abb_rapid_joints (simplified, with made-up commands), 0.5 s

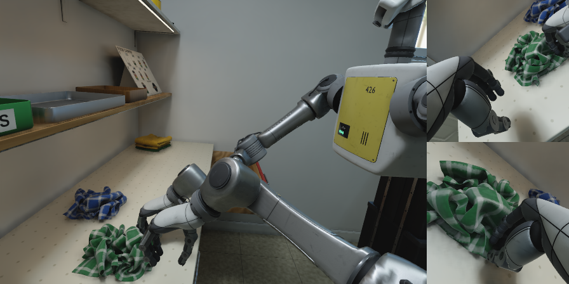R joints 48 11 -65 70 10 -70 76, 711 32 817, 3 0 -100, 100 -6 3, 10, tips 16 38 134, 25 64 135, 7 64 135, -11 64 132. L joints 30 53 -47 119 25 -69 56, 621 242 933, 6 -1 -100, -99 15 -6, 38, tips 14 -24 135, 25 -77 136, 6 -78 136, -11 -78 131. Torso joints 799. Base. Camera 556 676 1313, -3 -96 -26, -100 1 7
T_ROB_R: MoveAbsJ [48.0,10.6,-64.6,70.3,9.8,-69.7,76.3], v10, fine, tool0;
T_ROB_R: g_MoveTo 9.7;
T_ROB_R: Set_thumb [16.5,37.9,133.9];
T_ROB_R: Set_index [24.6,63.5,135.1];
T_ROB_R: Set_middle [6.9,64.2,135.0];
T_ROB_R: Set_ring [-11.3,64.4,131.5];
T_ROB_L: MoveAbsJ [30.1,52.8,-46.6,118.6,25.3,-68.9,55.5], v10, fine, tool0;
T_ROB_L: g_MoveTo 37.8;
T_ROB_L: Set_thumb [14.1,-23.6,134.6];
T_ROB_L: Set_index [24.8,-77.5,135.5];
T_ROB_L: Set_middle [6.3,-77.8,135.7];
T_ROB_L: Set_ring [-11.2,-78.2,131.2];
Set_torso [799.4];
Set_base [0.0,0.0,0.0];

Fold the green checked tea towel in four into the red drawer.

T_ROB_R: MoveAbsJ [45.1,14.7,-63.6,76.1,8.8,-70.7,75.6], v80, fine, tool0;
T_ROB_R: g_MoveTo 0.0;
T_ROB_R: Set_thumb [16.7,47.1,130.3];
T_ROB_R: Set_index [23.6,58.5,133.1];
T_ROB_R: Set_middle [5.9,61.2,133.9];
T_ROB_R: Set_ring [-11.3,59.4,131.5];
T_ROB_L: g_MoveTo 38.0;
T_ROB_L: Set_thumb [13.7,-23.5,134.6];
